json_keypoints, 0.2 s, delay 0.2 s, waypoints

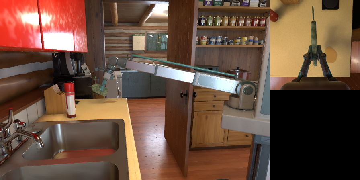R 974 313 1046, 34 25 -91, 58 -82 0, 11. Base. Camera 133 1309 1300, 47 -86 -20, -88 -48 0
{"arm": {"points": [932.5, 283.0, 1154.8, 964.7, 325.2, 1046.1, 982.4, 300.2, 1045.9]}, "base": [0.0, 0.0, 0.000]}

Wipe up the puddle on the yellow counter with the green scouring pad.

{"arm": {"points": [957.3, 268.3, 1112.2, 956.4, 279.3, 992.3, 967.7, 262.9, 992.3]}}
